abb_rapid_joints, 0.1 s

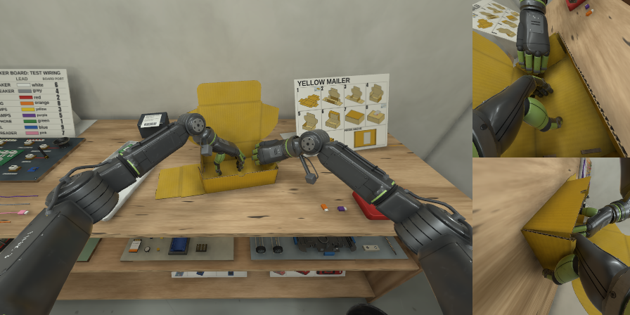R joints 63 33 -58 80 79 -51 -83, 644 -109 28, 72 3 -69, -15 98 -11, 25, tips 14 26 125, 21 69 125, 4 65 125, -13 65 122, -26 65 109. L joints 75 18 -68 62 88 -67 -33, 597 27 17, 0 1 -100, -35 94 1, 59, tips 16 -13 124, 21 -86 125, 4 -88 124, -12 -91 122, -28 -93 108. Torso joints 291. Base. Head 0 39. Camera 105 -1 471, 78 0 -63, 0 -100 0
T_ROB_R: MoveAbsJ [63.3,33.0,-57.7,79.8,78.7,-51.4,-82.6], vmax, fine, tool0;
T_ROB_R: g_MoveTo 25.4;
T_ROB_R: Set_thumb [14.4,26.3,125.0];
T_ROB_R: Set_index [20.8,68.8,124.9];
T_ROB_R: Set_middle [4.2,64.6,124.8];
T_ROB_R: Set_ring [-12.7,65.4,122.2];
T_ROB_R: Set_little [-26.1,65.2,109.0];
T_ROB_L: MoveAbsJ [75.4,18.1,-68.2,61.8,88.5,-66.6,-32.8], vmax, fine, tool0;
T_ROB_L: g_MoveTo 59.0;
T_ROB_L: Set_thumb [15.5,-12.9,124.4];
T_ROB_L: Set_index [21.3,-86.1,124.9];
T_ROB_L: Set_middle [4.2,-87.8,124.4];
T_ROB_L: Set_ring [-12.2,-91.3,121.8];
T_ROB_L: Set_little [-27.9,-93.2,107.8];
Set_torso [291.1];
Set_base [0.0,0.0,0.0];
Set_head [0.1,38.9];

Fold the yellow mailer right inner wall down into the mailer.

T_ROB_R: MoveAbsJ [63.2,32.9,-57.7,79.7,78.7,-51.2,-83.2], vmax, fine, tool0;
T_ROB_R: g_MoveTo 24.5;
T_ROB_R: Set_thumb [15.3,28.6,124.2];
T_ROB_R: Set_index [20.8,69.8,125.9];
T_ROB_R: Set_middle [4.3,64.7,125.5];
T_ROB_R: Set_ring [-12.7,65.2,121.2];
T_ROB_R: Set_little [-27.1,67.2,109.0];
T_ROB_L: MoveAbsJ [74.8,17.7,-69.1,60.9,87.6,-66.6,-32.9], vmax, fine, tool0;
T_ROB_L: g_MoveTo 69.2;
T_ROB_L: Set_thumb [15.5,-4.9,124.4];
T_ROB_L: Set_index [20.5,-88.6,125.0];
T_ROB_L: Set_middle [4.4,-90.4,125.4];
T_ROB_L: Set_ring [-12.2,-90.8,121.9];
T_ROB_L: Set_little [-27.9,-93.1,108.1];
Set_base [0.0,0.2,0.0];
Set_head [0.2,39.1];
